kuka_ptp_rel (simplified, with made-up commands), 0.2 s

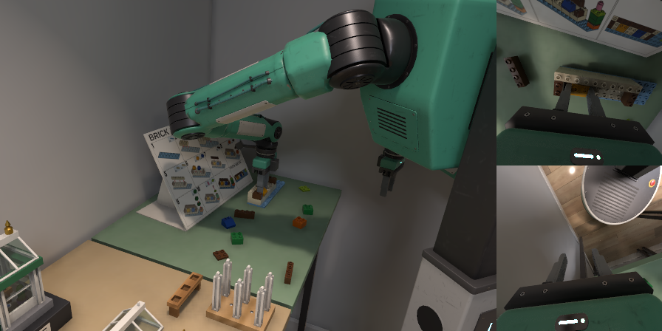R joints -5 22 -25 126 20 -111 5, 350 -197 83, -1 0 -100, -51 86 0, 50. L joints 55 38 -87 96 60 -75 -74, 527 178 47, 0 0 -100, 71 -71 0, 31. Torso joints 791. Base. Camera -521 694 608, 85 -37 -38, -37 -93 7

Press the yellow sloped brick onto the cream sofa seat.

R: PTP_REL {A1 0.09, A2 -0.03, A3 0.00, A4 -0.11, A5 0.03, A6 -0.03, A7 -0.03}
L: PTP_REL {A1 -0.47, A2 -0.22, A3 -0.17, A4 -0.64, A5 -0.34, A6 0.57, A7 -0.19}
L: GRIP(20.6)
